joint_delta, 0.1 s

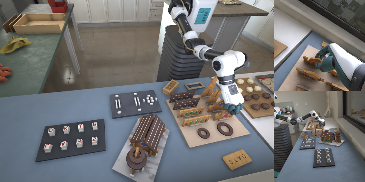R joints 64 -4 52 7 -75 6, 732 -143 96, -1 21 -98, 100 3 0, 16, tips 15 32 125, 24 62 125, 6 63 126, -10 40 66, -22 39 60. Torso joints 304. Base. Camera 1072 -681 624, -69 17 -70, 20 98 4

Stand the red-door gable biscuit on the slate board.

R500500500500500500496t500504500i498498500m499497500r500500500l501500500 B500500500
